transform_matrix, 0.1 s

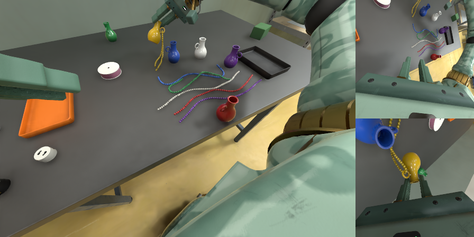R 724 -324 108, 66 51 -55, -7 78 63, 24. L 434 -4 180, 20 -66 -72, -61 -66 44, 22. Camera 269 -45 271, 43 -35 -83, -63 -78 0
right matrix: -0.747 -0.070 0.661 0.724 0.376 0.775 0.508 -0.324 -0.548 0.628 -0.553 0.108; gripper: 0.024
left matrix: 0.766 -0.612 0.198 0.434 -0.356 -0.659 -0.662 -0.004 0.536 0.436 -0.723 0.180; gripper: 0.022

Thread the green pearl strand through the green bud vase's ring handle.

right matrix: -0.713 -0.142 0.687 0.758 0.266 0.851 0.452 -0.360 -0.649 0.505 -0.569 0.111; gripper: 0.000
left matrix: 0.765 -0.613 0.197 0.434 -0.357 -0.659 -0.662 -0.005 0.536 0.436 -0.723 0.180
